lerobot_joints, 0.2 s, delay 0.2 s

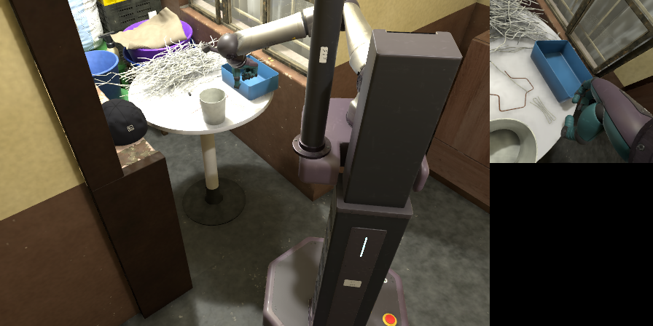R joints -14 87 73 85 62 -90 -61, 469 401 828, 0 0 -100, 96 -28 0, 14, tips 17 26 106, 17 68 107, 6 43 75, -10 40 66, -21 39 59. Torso joints 700. Camera -778 197 1629, 72 12 -69, 14 -99 -2
{"j1.pos": -13.9, "j2.pos": 86.7, "j3.pos": 73.2, "j4.pos": 85.0, "j5.pos": 61.6, "j6.pos": -90.5, "j7.pos": -61.1, "grip.pos": 15, "thumb_x.pos": 17.0, "thumb_y.pos": 26.3, "thumb_z.pos": 106.0, "index_x.pos": 17.4, "index_y.pos": 67.7, "index_z.pos": 107.5, "middle_x.pos": 6.0, "middle_y.pos": 43.4, "middle_z.pos": 74.6, "ring_x.pos": -10.1, "ring_y.pos": 40.3, "ring_z.pos": 65.9, "little_x.pos": -21.2, "little_y.pos": 38.6, "little_z.pos": 59.5, "t1.pos": 700.4}

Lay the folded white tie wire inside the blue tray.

{"j1.pos": -15.1, "j2.pos": 88.9, "j3.pos": 72.2, "j4.pos": 82.7, "j5.pos": 59.8, "j6.pos": -89.1, "j7.pos": -61.1, "grip.pos": 14, "thumb_x.pos": 17.2, "thumb_y.pos": 26.4, "thumb_z.pos": 105.3, "index_x.pos": 17.3, "index_y.pos": 67.9, "index_z.pos": 107.5, "middle_x.pos": 6.0, "middle_y.pos": 43.4, "middle_z.pos": 74.8, "ring_x.pos": -10.2, "ring_y.pos": 40.3, "ring_z.pos": 65.5, "little_x.pos": -20.9, "little_y.pos": 38.6, "little_z.pos": 59.5, "t1.pos": 703.3}
